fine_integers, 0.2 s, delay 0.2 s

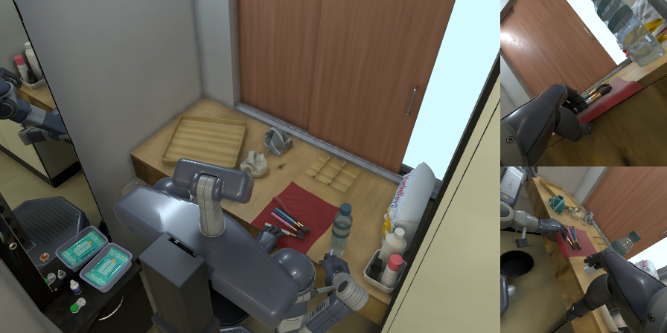R 288 -234 933, 15 14 -98, 71 67 20, 96, tips 15 -12 123, 21 106 124, 4 106 125, -13 107 122, -28 104 102. L 403 28 795, 76 -1 -66, -66 0 -76, 29, tips 15 -26 124, 21 -70 125, 4 -70 125, -12 -70 122, -28 -73 109. Base. Camera -453 -498 2235, 55 43 -72, 60 -80 -1
28766,-23389,93288,12052,27980,2894,9600,1495,-1205,12306,2109,10564,12424,397,10633,12533,-1253,10668,12163,-2814,10436,10223,40255,2797,79536,-17080,17207,-7853,2876,1549,-2601,12379,2085,-6970,12531,432,-6984,12520,-1229,-6997,12185,-2803,-7278,10919,0,0,0

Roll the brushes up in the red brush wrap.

28760,-23398,93289,12051,27977,2901,9600,1492,-1200,12307,2112,10562,12425,393,10631,12533,-1256,10666,12164,-2816,10434,10224,39869,2832,80033,-17075,17205,-7855,1942,1544,-3436,12181,2084,-6387,12417,434,-6592,12403,-1228,-6270,12186,-2737,-6468,10921,2,1,2
